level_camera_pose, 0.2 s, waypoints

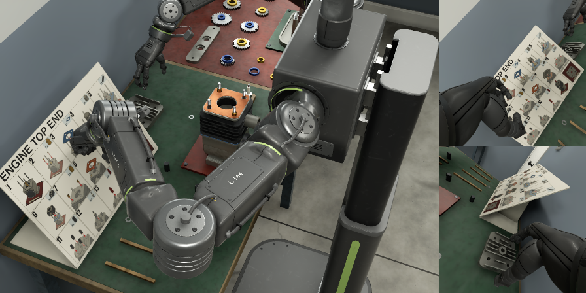R -186 1033 1239, 1 100 0, -66 0 -75, 72, tips 13 -4 105, 20 79 107, 5 82 105, -8 34 56, -18 33 50. L -256 882 803, 0 100 0, 79 0 -61, 18, tips 14 -18 90, 14 -61 91, 5 -37 62, -8 -34 55, -18 -33 50. Base. Camera 1954, 0 73 68, 100 -1 0
R453758560501600500434500425072t500500500i500500500m500500500r500500500l500500500 L436721451500600500579500439018t500500500i500500500m500500500r500500500l500500500 B500500500

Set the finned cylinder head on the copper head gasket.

R445766555500600500449500414072t500499500i501503498r500500499 L436721451500600500579500439019
